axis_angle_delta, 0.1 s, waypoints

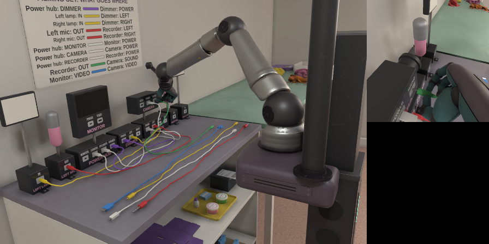R 721 -274 155, 53 3 -85, -1 -100 -4, 1, tips 18 35 106, 19 56 107, 7 45 62, -10 43 56, -22 42 51. Base. Camera -188 905 519, 53 -80 -30, -84 -54 -5

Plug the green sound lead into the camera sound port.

position: 0.4 0.1 0.4; rotation: 0.56 -0.69 0.47 0.1; gripper: 0.0; thumb: 0.1 0.7 -0.4; index: 0.1 -0.6 -0.3; middle: 0.0 0.0 0.0; ring: 0.0 0.0 0.0; little: 0.1 -0.1 0.1
base: 0.0 0.0 0.0
